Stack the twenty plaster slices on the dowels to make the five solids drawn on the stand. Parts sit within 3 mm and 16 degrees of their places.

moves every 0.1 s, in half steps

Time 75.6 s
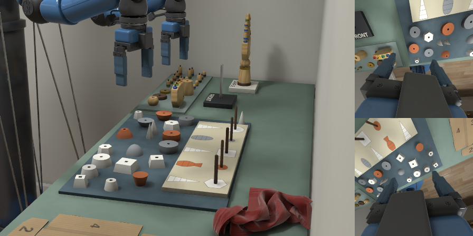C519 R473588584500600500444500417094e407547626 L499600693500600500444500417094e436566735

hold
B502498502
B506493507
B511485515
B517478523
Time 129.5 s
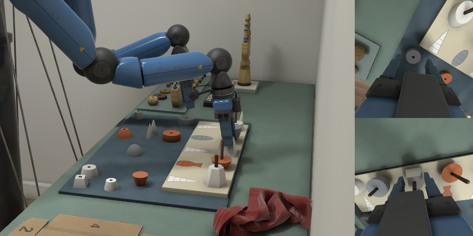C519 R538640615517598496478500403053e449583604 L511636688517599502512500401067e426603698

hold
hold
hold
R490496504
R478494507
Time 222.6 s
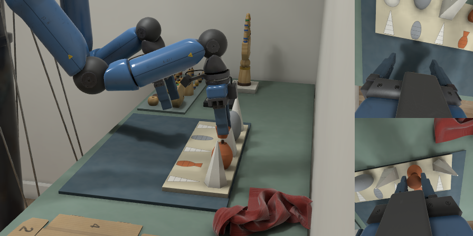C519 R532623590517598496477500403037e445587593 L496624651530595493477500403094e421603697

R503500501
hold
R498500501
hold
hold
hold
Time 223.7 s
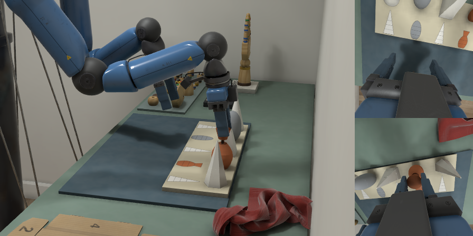C519 R532624590518598503477507403037e444587592 L496624650530595493477500403094e421603697

R498514501
R501514502
R500512500500500500516
R500508500
hold
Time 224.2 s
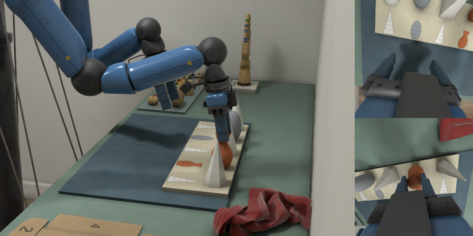C519 R532628590518598503477507403041e444588592 L496624650530595493477500403094e421603697

hold
hold
hold
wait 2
R488496503
R471494506
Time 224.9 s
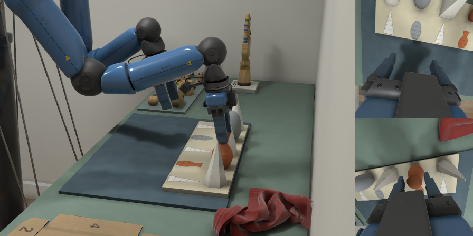C519 R532628590518598503477507403053e443589592 L496624650530595493477500403094e421603697

R445494514
R422492519500500500540
R407488521497500495500
R402486524493502493500
R398488526492502491500
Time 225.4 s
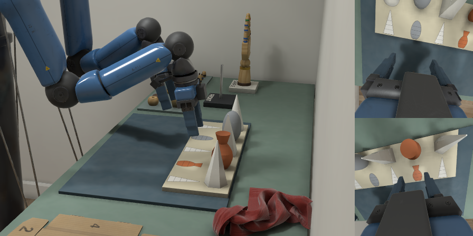C519 R513625594521598501478506403053e424598595 L496624650530595493477500403094e421603697

R400490525492500491500
R405494522492500491500
R416498520493500493500
R439502515494500494500
R463502509
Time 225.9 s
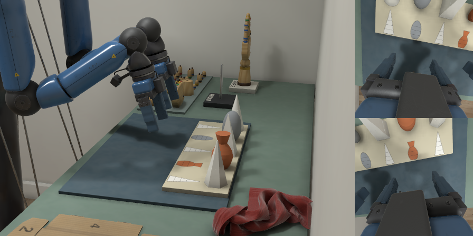C519 R487623601530595493477500403093e399603595 L496624650530595493477500403094e421603697

R486502504499500498500
hold
R500500500
hold
hold
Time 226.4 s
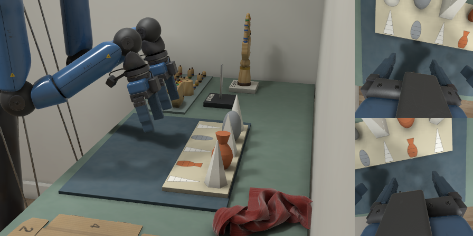C519 R485623602530595493477500403093e396603595 L496624650530595493477500403094e421603697

hold
hold
hold
hold
R500500500
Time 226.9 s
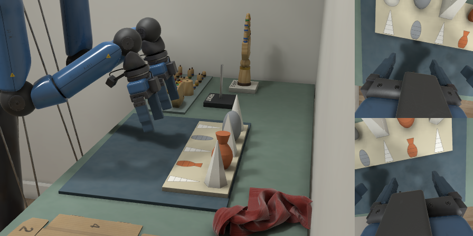C519 R485624602530595493477500403093e396603595 L496624650530595493477500403094e421603697

hold
hold
hold
hold
hold
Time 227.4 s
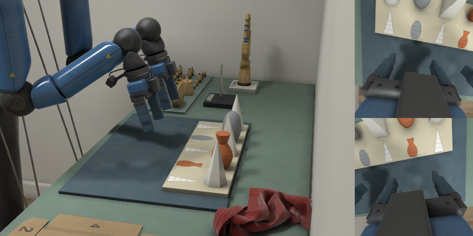C519 R485624602530595493477500403093e396603595 L496624650530595493477500403094e421603697

done
